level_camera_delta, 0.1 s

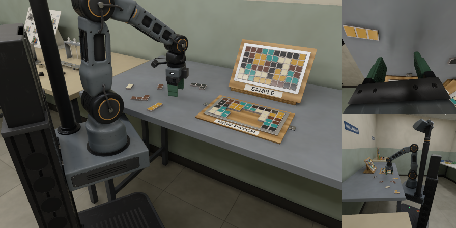R 17 441 974, 0 100 0, 34 0 94, 66. Base. Camera 500, 0 50 87, 100 1 0

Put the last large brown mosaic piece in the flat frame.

R443500517501493500500 B500500500
